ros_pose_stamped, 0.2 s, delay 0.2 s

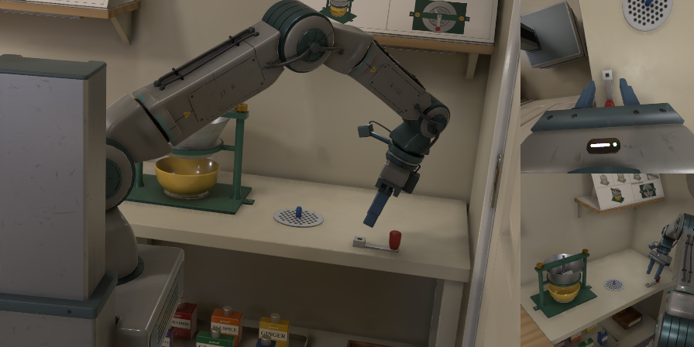R 439 -450 887, 5 34 -94, 99 -16 0, 45. Camera -1149 -338 1468, 95 7 -31, 9 -99 6
pose: {position: {x: 0.4388, y: -0.4501, z: 0.8869}, orientation: {x: -0.751, y: -0.636, z: -0.132, w: 0.114}}
gripper: {position: 0.0450}

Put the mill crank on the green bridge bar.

pose: {position: {x: 0.4402, y: -0.4429, z: 0.8658}, orientation: {x: -0.751, y: -0.636, z: -0.132, w: 0.114}}
gripper: {position: 0.0360}
